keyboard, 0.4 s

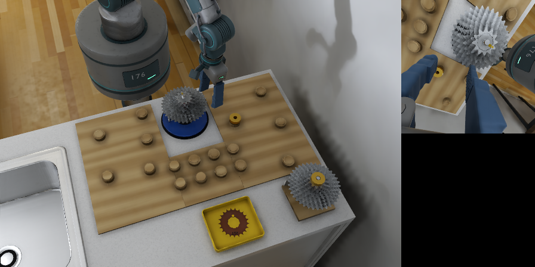R 18 1014 833, -11 99 4, -52 -9 85, 61. Base. Camera 1160, 0 84 55, 100 0 0

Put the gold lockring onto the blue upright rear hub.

> d72 f54 s9 i1 q1 l3
